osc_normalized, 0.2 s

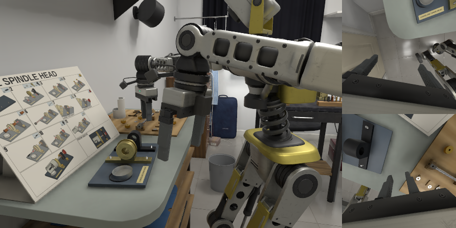R 414 -170 962, 1 0 -100, 38 -93 0, 34. L 353 320 1030, 15 0 -99, -68 -73 -10, 110. Base. Camera 427 793 1229, -11 -96 -26, -99 12 -2

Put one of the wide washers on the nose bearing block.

[-0.088, -0.217, -0.030, 0.004, -0.006, -0.462, 0.39, 0.000, 0.000, 0.000, 0.000, 0.000, 0.000, -1.00, 0.000, 0.000, 0.000]
